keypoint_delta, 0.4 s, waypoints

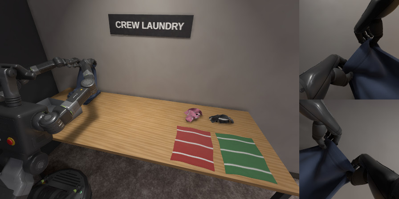R -570 414 1362, 7 76 65, -20 -63 76, 0, tips 16 48 120, 18 62 126, 3 59 125, -13 54 122, -28 55 109. L -701 419 1390, 19 76 62, -49 62 -61, 1, tips 18 -46 121, 23 -63 126, 4 -60 125, -13 -55 121, -27 -57 109. Base. Camera 733, 1 50 87, 100 -2 0

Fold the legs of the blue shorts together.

R492452456500504496499505496t504522487i501478491m501491496r500499500l500500500 L490454457503499499499505494t501477487i497522491m501509496r500500500 B500500500
